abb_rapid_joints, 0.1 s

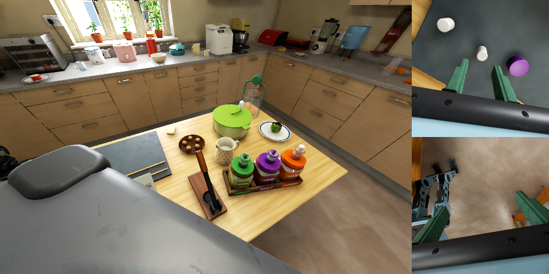R joints 16 103 9 116 -67 106 -152, 285 -460 351, -23 0 -97, 0 -100 0, 110. L joints 93 121 -115 82 -79 58 -143, 50 751 84, 0 0 -100, 98 -17 0, 40. Torso joints 495. Base. Head 26 44. Camera 117 36 623, 65 32 -70, 44 -90 0
T_ROB_R: MoveAbsJ [16.2,103.3,8.6,116.1,-66.6,106.3,-151.5], vmax, fine, tool0;
T_ROB_R: g_MoveTo 110.0;
T_ROB_L: MoveAbsJ [93.3,120.8,-114.9,82.3,-78.9,58.0,-142.9], vmax, fine, tool0;
T_ROB_L: g_MoveTo 39.7;
Set_torso [495.4];
Set_base [0.0,0.0,0.0];
Set_head [26.1,44.1];

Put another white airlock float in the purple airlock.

T_ROB_R: MoveAbsJ [16.0,103.4,8.8,116.1,-66.5,106.2,-151.5], vmax, fine, tool0;
T_ROB_L: MoveAbsJ [94.2,119.4,-116.9,80.3,-78.1,57.1,-143.7], vmax, fine, tool0;
